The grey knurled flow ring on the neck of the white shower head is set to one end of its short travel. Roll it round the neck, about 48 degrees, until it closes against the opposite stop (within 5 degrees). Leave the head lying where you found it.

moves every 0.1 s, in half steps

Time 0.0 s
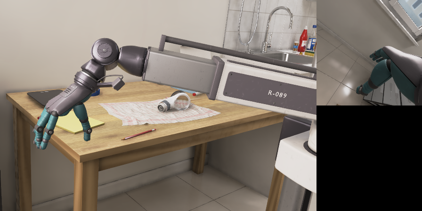C517 R451589435500600500423500437093t515490622i521603619m504605623r487605619l472601598e495542456

R498500499
hold
Ri501500500r500493502l500498501
Ri502500500m501500500r500464501l501481507
Rm502500500r501442485l504457503
Rm502500500r503440464l509440482
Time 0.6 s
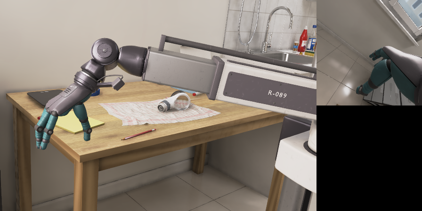C517 R451589435500600500423499437093t515490622i523603619m505605623r487582623l472589604e495542456

Ri501500500r504463462l509453467
Rr503485473
Rl502495488
Rr500499495l502498494
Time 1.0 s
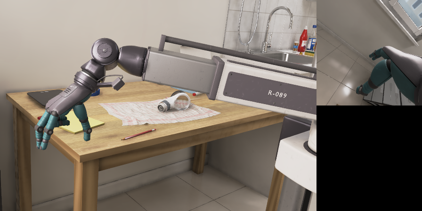C517 R451589435500600500423499437093t515490622i524603619m506605623r491532581l481534574e495542456

R503500511501502498500t500504500i500497501m500496500r500500497
R511500531501506498500t500507500i500494502m500493500
R518500552503512499500t500510500i500491503m500490500
R523500573504518497500t500511500i500492502m500489500
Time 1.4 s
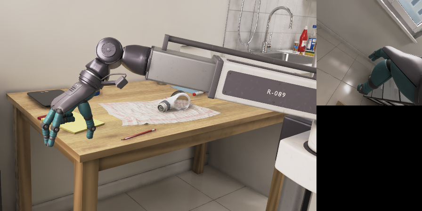C517 R453589440500600500421500439089t515495622i524599621m506600623r491532578l482532571e498542461

R530498587505520496500t500510500i500491502m500490500
R531498597505522496500t500504500i500496501m500495500
R532498600505522494500t500503500i500497501m500497500
R534498601505522494500t500499500i500498500
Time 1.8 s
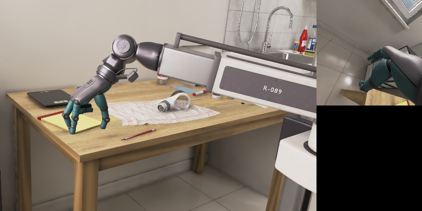C517 R460588463504600503411505454069t515506622i524590623m506589623r491532578l482532571e505540474

R534498601505522494500t500508500i500494501m500495500r500499497l501500498
R534498601507522495500t500501500i500499500m500499500r500499500l500501500
R534500601507522495500t500504500i500498500m500497500r500499500
R532500600505524496500t500498500i500502500m500502500r500500501l500500501
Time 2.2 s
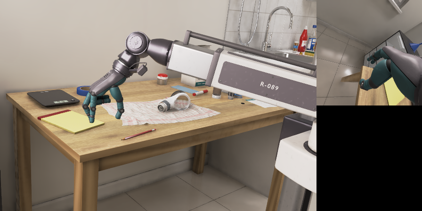C517 R468588486508600505405509470062t515509622i524587623m506586623r492531578l481533570e513539488

R531500601505524496500t500498500
R531500601507522495500
R532500600507522495500
R532500600505522494500
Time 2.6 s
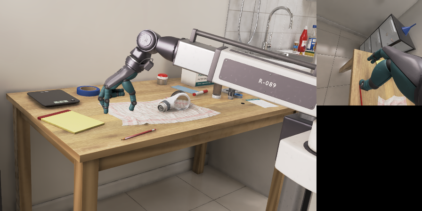C517 R476588508512599506402513488066t515507622i524588623m506588623r492531578l481532570e519539502

R534500601505522494500
R534500601507522495500
R532500600507522495500
R532502600505522494500
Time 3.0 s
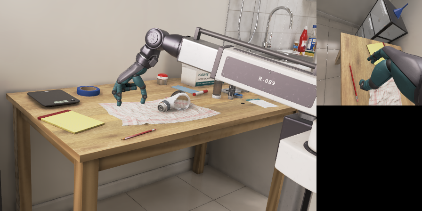C517 R483588531517598507402517505066t515507622i524588623m506588623r492531578l481532570e523538517

R532502600505524494500
R532502600506524496500
R532502600506522496500
R534504601507522495500
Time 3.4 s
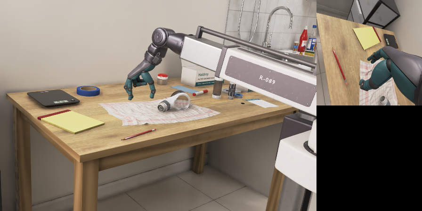C517 R491589554522597507405520523066t515507622i524588623m506588623r492531578l481532570e527538532

R532504600507522495500
R532504600505522494500
R532506600505522494500
R532508600507522495500
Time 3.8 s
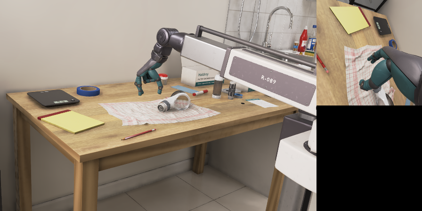C517 R499590576527596506411523540066t515507622i524588623m506588623r492531578l481532570e529539549

R532508600506522496500
R532510600506522496500
R530516594507522495500
R527518583506520496500
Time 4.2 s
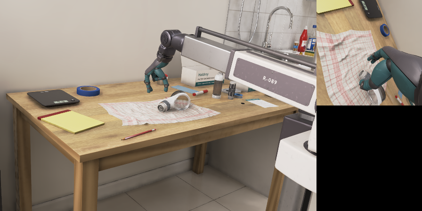C517 R506593599531595504420524555066t515507622i524588623m506588623r492531578l481532570e531541565

R522518567504516497500
R517520549504512497500
R508516529504508497500
hold
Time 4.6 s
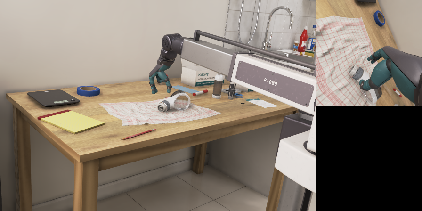C517 R510597610533594503426524563066t515507622i524588623m506588623r492531578l481532570e532545575

hold
hold
hold
hold
R500496496
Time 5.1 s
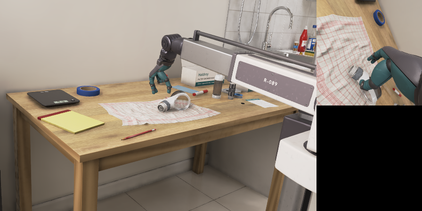C517 R510597611533594503426524563066t515507622i524588623m506588623r492531578l481532570e532545575

hold
hold
R499500497
R496516498497500496500
R494534499496500491500
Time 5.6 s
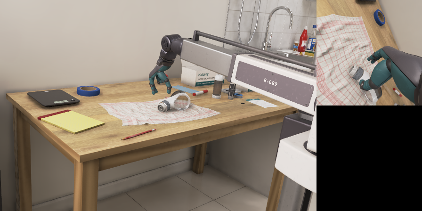C517 R510599610534594502427525563066t515507622i524588623m506588623r492531578l481532570e531546575

R500544500494502490500
R510548503494502490500t500501500i500501500m500499500
R515544501494502490500t500502500i500502500
R514538498494504490500t500508499i500499500m500496499r500500498l501500499
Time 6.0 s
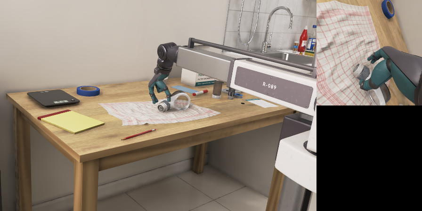C517 R512609611541591497430534563065t515508622i524589623m506587623r492531578l481532570e528554578

R513528497495502493500t500501500i500501500m500499500r500500499l501500501
R508518497t500503500i500497500m500496500
R505510498t500504500i500494500m500494500
R503504499t500508500i500491500m500491500
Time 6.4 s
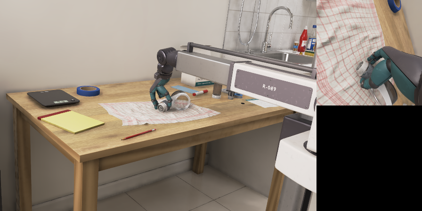C517 R514614611544590495431537562059t515512622i524588623m506584623r492531578l482532571e528558579

Rt500508500i500489500m500490500
Rt500495500i500489500m500489500
R499500497t500495500i500492500m500499500
Rt501512498i499495500m500493498r500500498l501500498
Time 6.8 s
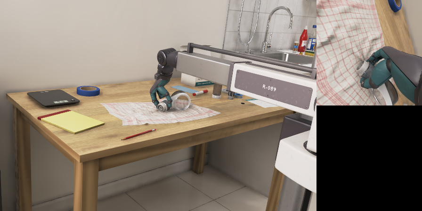C517 R514614611544590495431537562047t515512622i524574623m506574623r492531578l482532571e529558579

Rt502530493i499490498m500487495r500499496l501499497
Rt503537489i498484497m500482494l502499496
Rt503536488i499483496m499481494r500499496l502499496
Rt503536488m499480494r500499496l502500496
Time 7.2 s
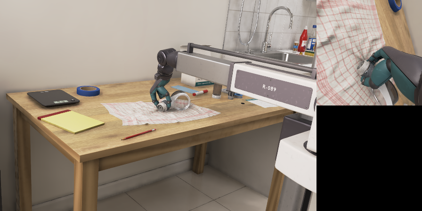C517 R514614611544590495431537562042t516516622i523573623m507573623r492530575l483531567e529558579

Ri498482496r500499496l501499496
R501496498499500511500t503537487i498481496m500479493r500499496l501499496
R504496497500498522500m499478493r500499496l501500496
R505496496504494527500r500499496
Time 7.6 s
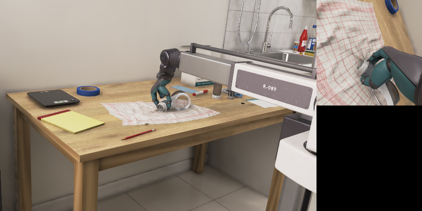C517 R514614611537593495428532562041t516516622i524573623m506573623r492529570l484530561e533558579

R505498496510494530500r500499496
R506498496512496533500r500499496l500500498
R507496495512496533500t502536488m500480493r500500496
R505496494516496531500t502535488i498482496l500501499
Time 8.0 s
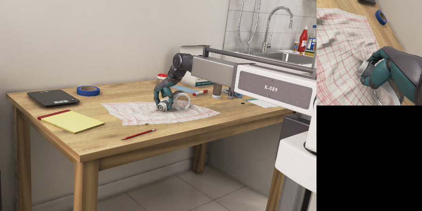C517 R514614611517598503421512561041t516516622i524573623m505572623r492528567l484530558e545561574

R505498494518496530500t502535489i498483497m500481494
R505500494519496528500t502534489r499500497
R505500496518496527500
R503500495518496527500t502532490i499484497m499482494
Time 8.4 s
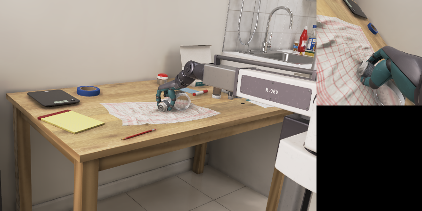C517 R515614610493598518420484557041t515516622i523573623m506572623r492528565l483531557e556567567

R504500493519496528500t502531491i499485497r500501498
R505500494519496528500t503530491m500483494
R505502496520498526500t503529492i499486497m500483495
R503502495518498523500
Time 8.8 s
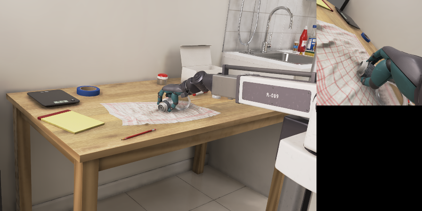C517 R515614610473591532424460551042t515516622i524572623m507572623r492529564l483531556e564575561

R502502496513498518500m499484495
R501502498506498510500
Rt503531491i498485497m499482494
Rt503533490i498484497m499481494
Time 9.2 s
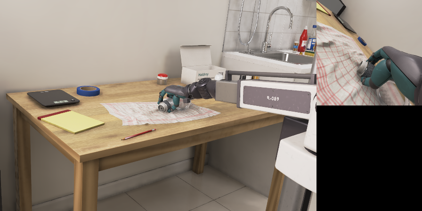C517 R515614610466586537427451548041t515516622i524573623m507573624r492529564l483531556e567579560

Ri498483497
hold
Rt502524494i498490498m499488496r500500502l501500503
R496500498502500501500t501508499i499502500m500501499r499501506l500501507
Rt501496500i500510500m500510499r500500509l499501512
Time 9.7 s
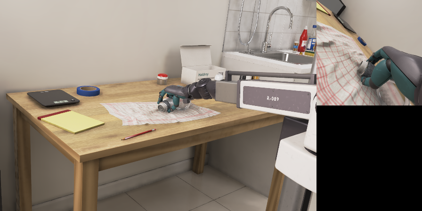C517 R515614610466586538428450548044t515517622i523576623m506576623r492529569l483531561e567579559

Rt500494500i500510500m500511499r499502510
R499498497501498498500t500493500i500509499m500509499
R499498497503498499500i500502500m500502500l500501504
R499496497504500497500t501493500i500501500m500501500
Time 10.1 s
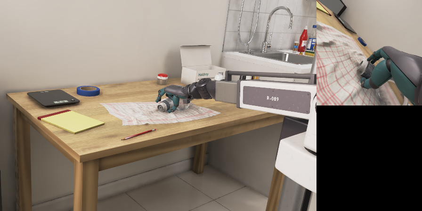C517 R515614610466586539427450547056t515513622i524585623m506585623r491531578l482532569e567579559

R501492494504500497500t501492500i500501500m500501500
R505482489t501492500
R511470483503500499500t500493500i500503500m500503500
R517452475t500497500i500504500m500504500
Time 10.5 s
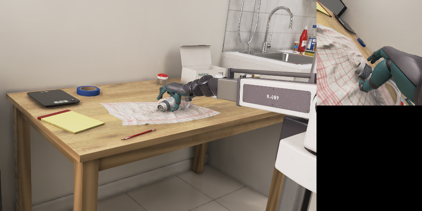C517 R517609607468586541426450546068t515504622i524587623m506587623r491531578l482532570e568576557

R521436468503500499500t499500500m500504500
R525428464t500499500i500504499m500505500
R526426462501500498500
R521436468501500498500
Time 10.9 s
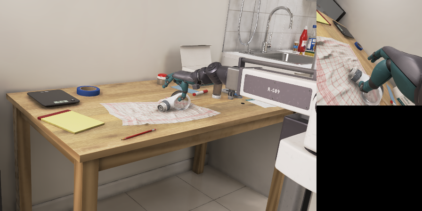C517 R523593600468585542426451545074t515503622i524592622m506592623r491531578l482532570e573564549

R515452474
R507474486
hold
hold
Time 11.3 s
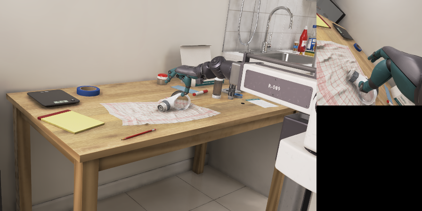C517 R524589598469585542426451545074t515503622i524592622m506593623r491531578l482532570e575559545

hold
R499498497
hold
hold
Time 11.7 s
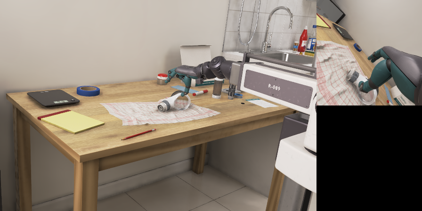C517 R524589598469585542426451545074t515503622i524592622m506593623r491531578l482532570e575559545

hold
hold
hold
hold
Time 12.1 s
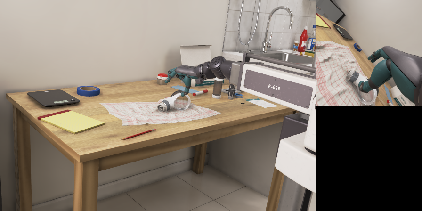C517 R524589598468585542426451545074t515503622i524592622m506593623r491531578l482532570e575559545

done
